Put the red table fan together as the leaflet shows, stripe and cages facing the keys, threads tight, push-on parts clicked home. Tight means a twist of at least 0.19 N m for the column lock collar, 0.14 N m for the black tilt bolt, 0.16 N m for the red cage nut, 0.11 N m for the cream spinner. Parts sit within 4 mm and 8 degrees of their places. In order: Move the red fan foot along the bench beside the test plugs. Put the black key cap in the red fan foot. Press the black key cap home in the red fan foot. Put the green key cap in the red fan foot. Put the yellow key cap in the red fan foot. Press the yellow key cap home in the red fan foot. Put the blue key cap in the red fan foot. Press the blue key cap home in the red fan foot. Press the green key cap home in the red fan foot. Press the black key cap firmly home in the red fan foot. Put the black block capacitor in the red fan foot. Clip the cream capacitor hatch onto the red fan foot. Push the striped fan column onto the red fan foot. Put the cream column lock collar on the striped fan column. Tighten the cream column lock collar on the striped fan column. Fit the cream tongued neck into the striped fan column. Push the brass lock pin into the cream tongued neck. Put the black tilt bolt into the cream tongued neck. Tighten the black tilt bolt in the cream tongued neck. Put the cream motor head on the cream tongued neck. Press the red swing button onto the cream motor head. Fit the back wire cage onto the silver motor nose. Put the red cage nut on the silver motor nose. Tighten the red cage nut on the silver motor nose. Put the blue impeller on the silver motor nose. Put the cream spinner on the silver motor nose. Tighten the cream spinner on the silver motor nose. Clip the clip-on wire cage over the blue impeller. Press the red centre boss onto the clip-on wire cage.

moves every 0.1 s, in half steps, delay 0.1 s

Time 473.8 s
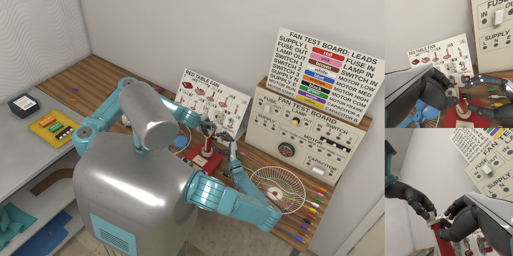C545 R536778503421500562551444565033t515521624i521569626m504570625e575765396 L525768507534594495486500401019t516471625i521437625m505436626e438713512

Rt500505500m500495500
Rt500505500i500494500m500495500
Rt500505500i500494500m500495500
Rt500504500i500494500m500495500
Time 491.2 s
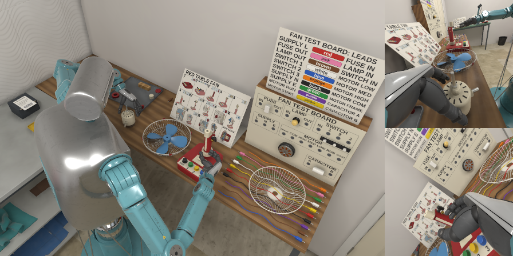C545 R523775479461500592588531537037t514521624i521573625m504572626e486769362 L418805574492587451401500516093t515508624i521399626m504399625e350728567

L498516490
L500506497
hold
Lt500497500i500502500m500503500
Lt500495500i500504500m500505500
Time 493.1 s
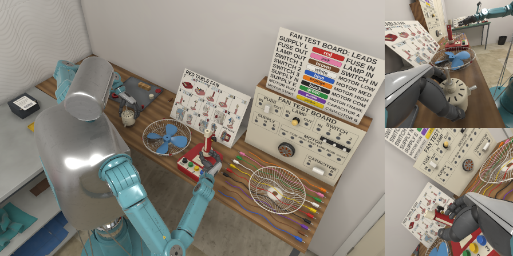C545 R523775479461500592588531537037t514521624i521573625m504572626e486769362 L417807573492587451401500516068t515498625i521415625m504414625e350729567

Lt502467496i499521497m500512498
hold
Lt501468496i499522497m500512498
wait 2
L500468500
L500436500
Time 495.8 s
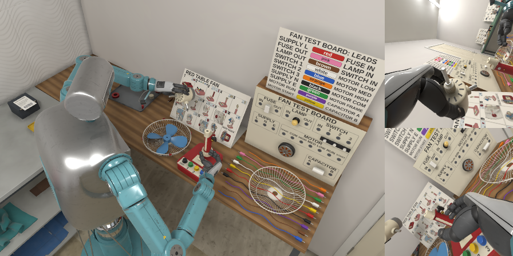C545 R523775479461500592588531537037t514521624i521573625m504572626e486769362 L498742542576559529435562545063t517496625i521417625m504417625e387724574

L579466399546488515500
L575472395549492521500t498467496i500520497m501510498e667432442
L565484394549494526500e655424423
L554494397548498531500e635426407
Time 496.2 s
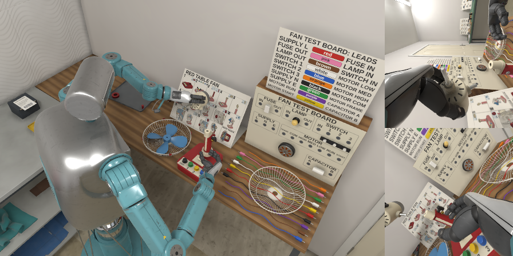C545 R523775479461500592588531537037t514521624i521573625m504572626e486769362 L515736522565554553425535556063t517496625i521417625m504417626e421712563

L536508414541500529500e601442411
L521516438531502523500e565464432
L510530463519502515500e539494457
L505532480510502507500e523506475
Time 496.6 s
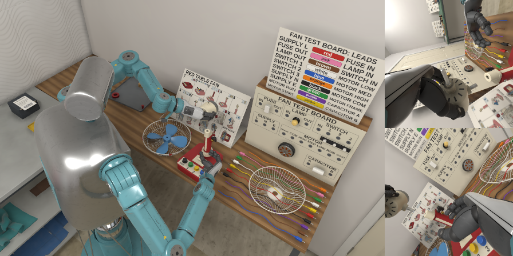C545 R523775479461500592588531537037t514521624i521573625m504572626e486769362 L521740506554550567421504561063t517495625i522417625m505417626e437704548

L502526489
L501512493
L500504497500500500500
hold
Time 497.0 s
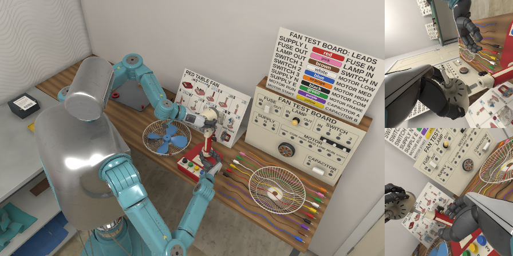C545 R523775479461500592588531537037t514521624i521573625m504572626e486769362 L522745504554549568421500561063t517495625i522417625m505417626e439706547

L499498499t497467495
hold
hold
hold
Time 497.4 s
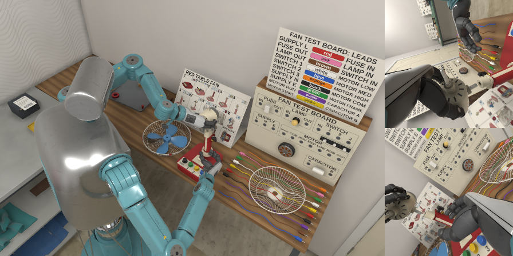C545 R523775479461500592588531537037t514521624i521573625m504572626e486769362 L522745504553550568421500561063t516495625i522417625m505417626e439706547

hold
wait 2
L500496497
hold
L499496499
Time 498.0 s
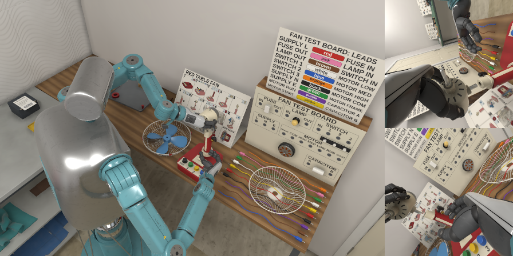C545 R523775479461500592588531537037t514521624i521573625m504572626e486769362 L522745504553550568421500561063t516495625i522417625m505416626e439706546

hold
L499496499501500499500
L499500499503500497500
L501508499506500497500
L501514499508500494500
L501512499507502493500
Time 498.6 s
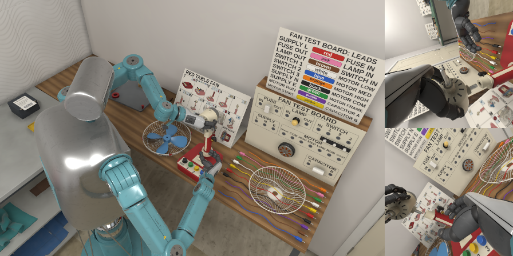C545 R523775479461500592588531537037t514521624i521573625m504572626e486769362 L522746504554547570421500561063t516495625i522417625m505416626e440708546

L500510497505502494500
L500504500504500496500
hold
hold
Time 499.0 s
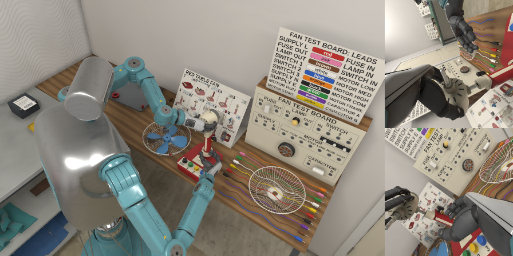C545 R523775479461500592588531537037t514521624i521573625m504572626e486769362 L522748504556543571421501562063t516495625i522417625m505416626e440709546

L499498499
hold
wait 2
L500498497
L500500497t500467496
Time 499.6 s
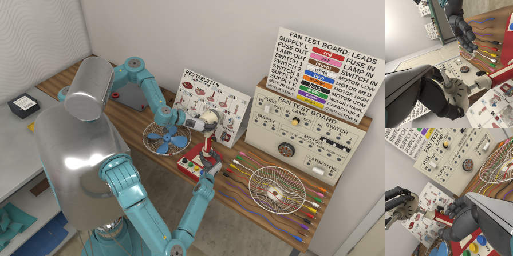C545 R523775479461500592588531537037t514521624i521573625m504572626e486769362 L522748504556543571421501562063t516495625i522417625m505416626e440709546

L500502497
L499504499
L499504499
L499504499
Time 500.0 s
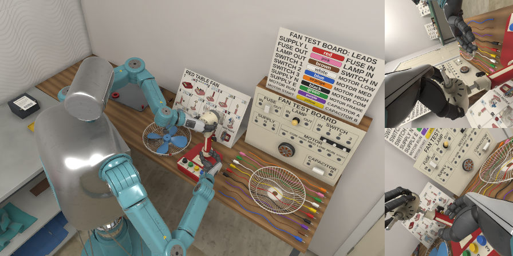C545 R523775479461500592588531537037t514521624i521573625m504572626e486769362 L522749504556543571421501562063t516495625i522417625m505417626e441710545

L500502500
hold
L499498499
hold
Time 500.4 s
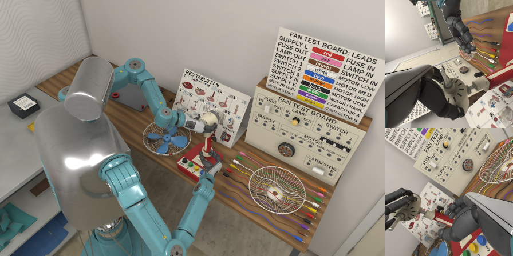C545 R523775479461500592588531537037t514521624i521573625m504572626e486769362 L523750504556543571421501562063t516495625i522417625m505417626e441711545

hold
L499504499
L499510499
L500512500
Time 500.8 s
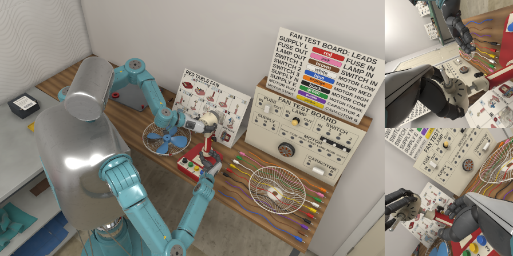C545 R523775479461500592588531537037t514521624i521573625m504572626e486769362 L522751504556543571421501562063t516495625i522417625m505417626e441712545

L500510500
L499506499
L499502499
hold
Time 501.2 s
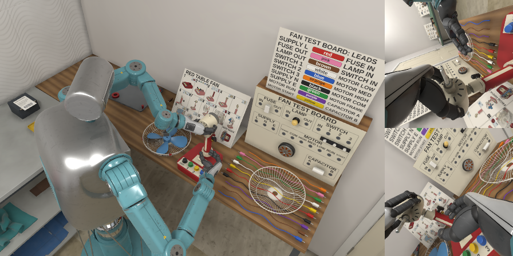C545 R523775479461500592588531537037t514521624i521573625m504572626e486769362 L522754504556543571421501562063t516495625i522417625m505417626e441713545

hold
hold
L500502500
L500508500
L500510500
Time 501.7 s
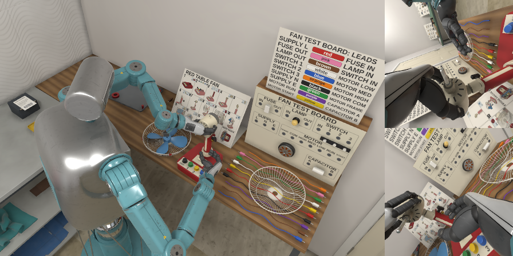C545 R523775479461500592588531537037t514521624i521573625m504572626e486769362 L523755504556542571421501562063t516495625i522417625m505417626e441714545

L500510500
L501510501
hold
hold
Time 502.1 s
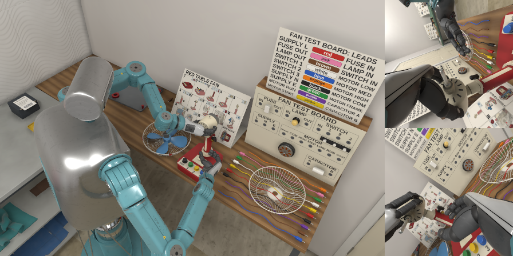C545 R523775479461500592588531537037t514521624i521573625m504572626e486769362 L522755504557542571421502562063t514495625i521417625m504416626e441715545

L500508503
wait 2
L501504501t503467496
L501500501
L500496500
L500494500e500488500
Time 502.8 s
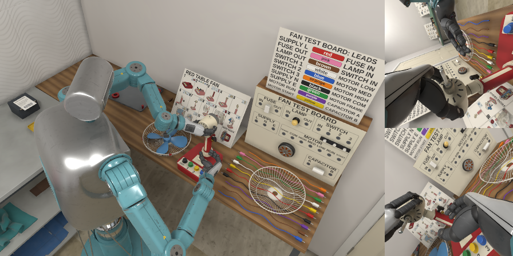C545 R523775479461500592588531537037t514521624i521573625m504572626e486769362 L522755504556542571421501562063t515495625i522417625m504417626e441714545

L500494500
L499494499
hold
hold
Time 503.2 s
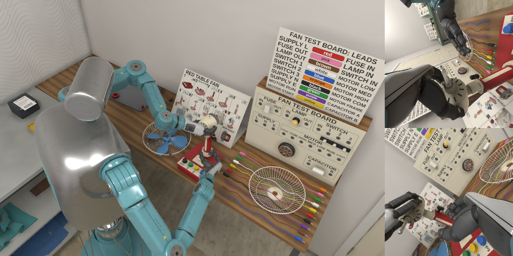C545 R523775479461500592588531537037t514521624i521573625m504572626e486769362 L522755504556543571422501562063t516495625i522417625m505417626e441713545

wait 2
L500498500
L500502500t500475498i498515498m500508498
Lt500491500i499505500m500503500
Lt500501500i500499500m500499500
Lt500501500m500499500
Lt500501500i500498500m500498500
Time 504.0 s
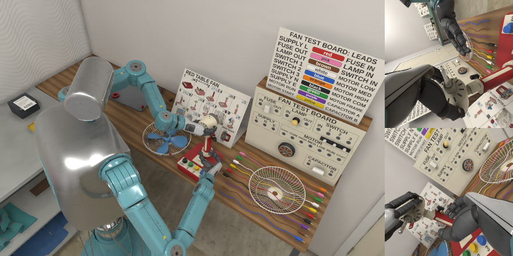C545 R523775479461500592588531537037t514521624i521573625m504572626e486769362 L522755504557542571422501562068t516498624i522415625m505415626e441713545

Lt500502500i500498500m500498500
Lt500505500i500493500m500493500
Lt499510500i500487500m500487500
Lt499507500i499489500
Lt499502500
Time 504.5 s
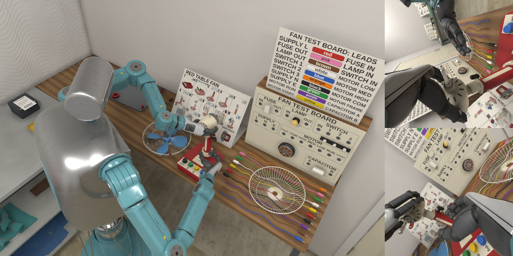C545 R523775479461500592588531537037t514521624i521573625m504572626e486769362 L522755504556542571421501562090t515507624i522402626m505403626e441713545

Lm499498499
hold
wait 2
L482488478
L466474458
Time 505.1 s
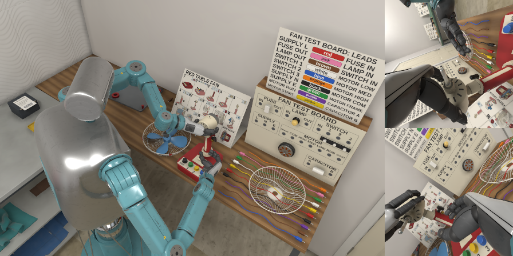C545 R523775479461500592588531537037t514521624i521573625m504572626e486769362 L521754502556542571421501562090t515506625i521401625m504401625e441713545

L460470449
L466472455e515482475
L480484474
L493494490
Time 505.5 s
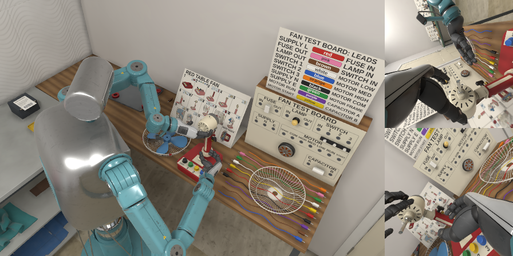C545 R523775479461500592588531537037t514521624i521573625m504572626e486769362 L514749493557542571422501562090t515506625i521401625m504401625e444710541

hold
hold
hold
Li499499500m500506500
Lt500502499i497497499m500526494
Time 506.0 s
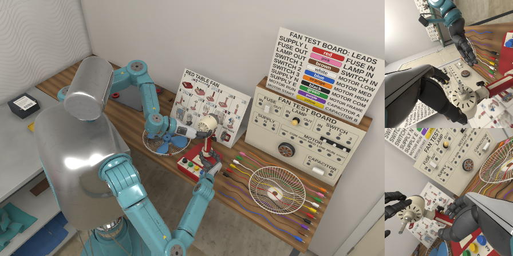C545 R523775479461500592588531537037t514521624i521573625m504572626e486769362 L514749493556542571421501562089t515506625i521401625m504402625e444710541

Lt500505499i495495499m501548473
Lt500506499i495495499m502545457
Li497497499m501525462
Lm500507481
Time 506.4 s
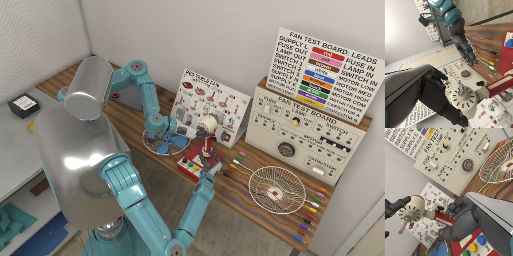C545 R523775479461500592588531537037t514521624i521573625m504572626e486769362 L514749493556542571421501562071t515511623i516396624m505455584e444710541

Lm501501491
Lm501501495
hold
hold
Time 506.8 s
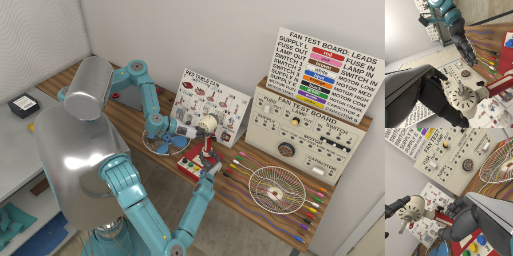C545 R523775479461500592588531537037t514521624i521573625m504572626e486769362 L514749493556542571421501562071t515512623i515396624m507457575e444710541

Lm500500499
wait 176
L488480510489494500500t500490501i500505501
L473460521478486504500t500484501i500511501
L465460535472480504500t500484501i500512500
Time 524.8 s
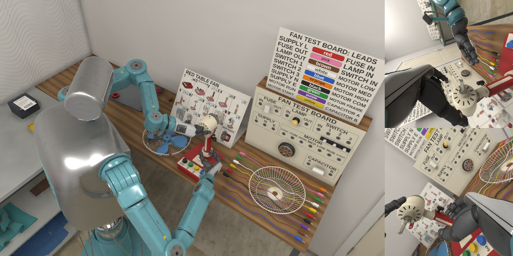C545 R523775479461500592588531537037t514521624i521573625m504572626e486769362 L511745495553549570419505558058t515503624i515402626m506457574e442709543

L462470544469476504500t500486500i500508499
L461484551468476506500t500486500i500509499e465500541
L464492554471476505500t500487500i500512500
L466498555475476504500t500489500i500513500
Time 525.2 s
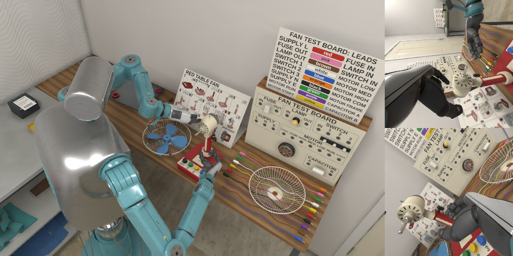C545 R523775479461500592588531537037t514521624i521573625m504572626e486769362 L502741506539566564410514541034t515485624i515417625m506457574e434709552

L466506555476478505500t500491500i500512500
L464512557478478507500t500501500i500502500
L462514562478476507500t501491498i501511498m500500498
L455520573476472505500t500499500i500504500m499500500e438516544
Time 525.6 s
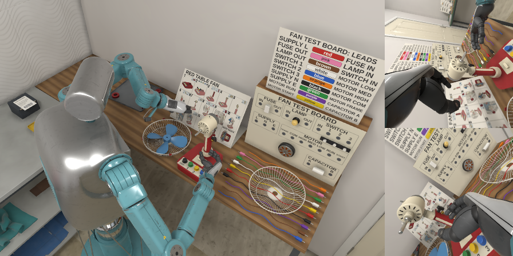C545 R523775479461500592588531537037t514521624i521573625m504572626e486769362 L494743518526578557404515522021t516478624i516427625m506456574e425713561

L450528584473468505500t500498501m500500501e426520546
L444534593472464507500t500496500i500504500m500500501e413524545
L442542596473464505500t501483496i502516496m500500497e407526539
L440546597476464505500t500497500i500502500m500499500e401524534
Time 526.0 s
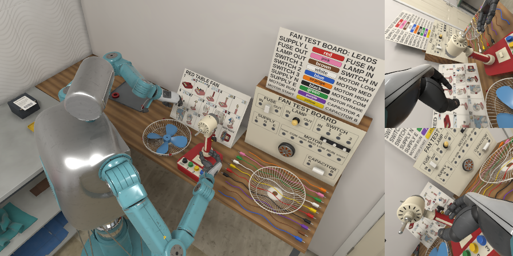C545 R523775479461500592588531537037t514521624i521573625m504572626e486769362 L481751537510589544401514494008t516470623i516437624m506457573e406718571

L439550596478464507500t499505501i499494501m500500501e399522527
L440548595480464504500t499509502
L440552595482466502500i499496501
L440556595483466501500
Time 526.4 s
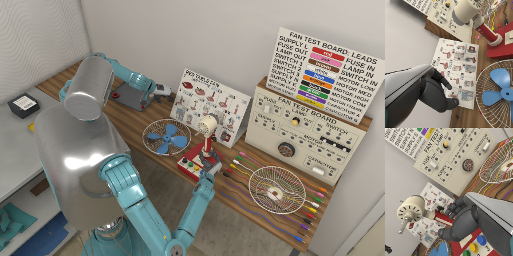C545 R523775479461500592588531537037t514521624i521573625m504572626e486769362 L468762557497595530406508467016t515475624i516431625m506457574e385722575

L440558592483466501500
L440560589484466499500
L439562590487466499500
L440564589489464498500
